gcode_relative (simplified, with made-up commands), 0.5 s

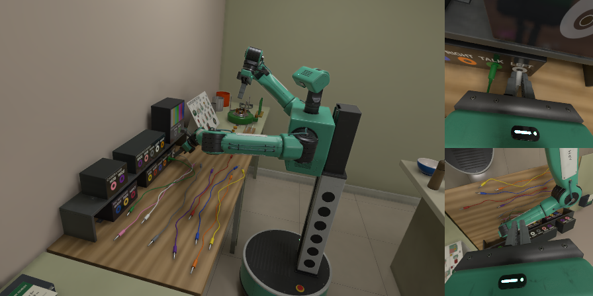R 408 91 453, 15 34 -93, 0 94 35, 5. L 755 62 50, 71 1 -71, 1 -100 0, 12. Base. Camera 173 1435 785, 20 -89 -42, -96 -25 8

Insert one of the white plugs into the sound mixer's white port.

T1 G91 G1 X0.4 Y0.1 Z-0.1 A0.0 B0.0 C0.0 S7.7
T2 G91 G1 X1.1 Y0.1 Z-0.1 A0.0 B0.2 C0.2 S0.0
